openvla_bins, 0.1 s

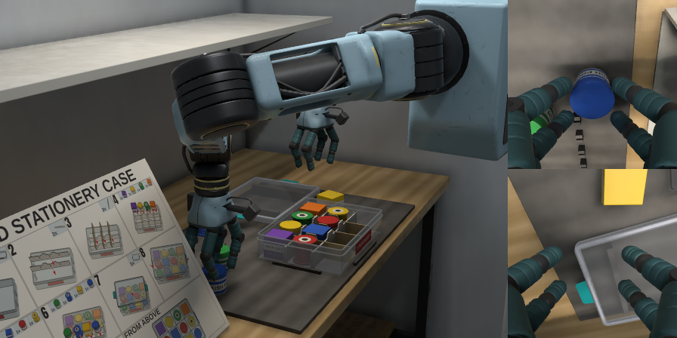R 142 -21 1639, 1 95 30, -70 22 -68, 52, tips 19 -34 131, 19 34 131, -19 34 131, -19 -34 131. L -69 166 1213, 1 95 30, -54 25 -80, 34, tips 18 25 131, 19 -26 131, -19 -26 131, -19 26 131. Base. Camera 580, -1 -95 -30

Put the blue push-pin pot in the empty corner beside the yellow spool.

128 128 128 128 128 128 120 128 128 128 128 128 128 128 128 128 128 128 128 128 128 128 128 128 128 61 128 126 128 128 129 128 128 130 128 128 127 128 128 128 128
